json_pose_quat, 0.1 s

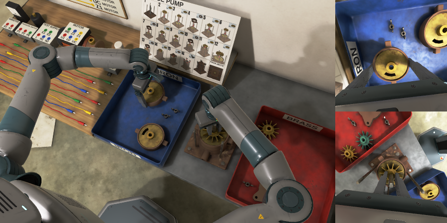R 621 -153 962, 0 0 -100, -81 58 0, 27. L 652 192 878, 0 0 -100, -99 -16 0, 120. Base. Camera 272 -333 1980, 28 33 -90, 57 -81 -12
{"right": {"position": [0.621, -0.153, 0.962], "rotation": [0.002, -0.456, 0.890, 0.001], "gripper": 0.027}, "left": {"position": [0.652, 0.192, 0.878], "rotation": [0.002, 0.763, -0.647, 0.001], "gripper": 0.120}, "base": [0.000, 0.000, 0.000]}

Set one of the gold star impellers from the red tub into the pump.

{"right": {"position": [0.621, -0.154, 0.962], "gripper": 0.042}, "left": {"position": [0.652, 0.191, 0.899], "gripper": 0.110}}
